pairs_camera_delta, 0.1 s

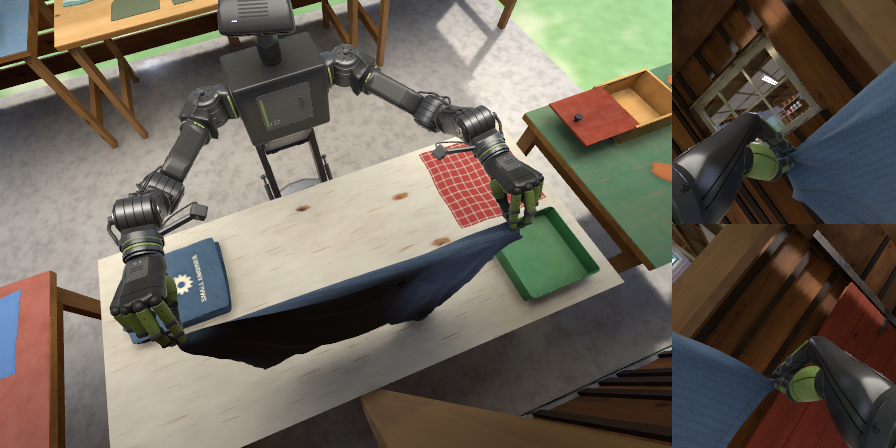R -251 179 523, 31 93 22, 17 18 -97, 0, tips 16 41 124, 25 49 125, 6 44 123, -10 43 56, -22 42 51. L 363 -3 673, 29 90 31, -21 -25 94, 0, tips 15 -36 125, 25 -49 125, 6 -51 125, -10 -43 56, -22 -42 51. Base. Camera 1138, -4 -43 -90

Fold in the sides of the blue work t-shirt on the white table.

R: position x=-8 y=-11 z=+26 rotation rx=+2.8 ry=-1.2 rz=-0.1 thumb thumb_x=+4 thumb_y=+38 thumb_z=-22 index index_x=-8 index_y=-21 index_z=-11 middle middle_x=-2 middle_y=-14 middle_z=-9 ring ring_x=+0 ring_y=+0 ring_z=+0 little little_x=+0 little_y=+0 little_z=+0 | L: position x=-7 y=-11 z=+27 rotation rx=+2.6 ry=-1.1 rz=+0.4 thumb thumb_x=+5 thumb_y=-41 thumb_z=-22 index index_x=-8 index_y=+20 index_z=-10 middle middle_x=-2 middle_y=+18 middle_z=-12 ring ring_x=+0 ring_y=+0 ring_z=+0 little little_x=+0 little_y=+0 little_z=+0
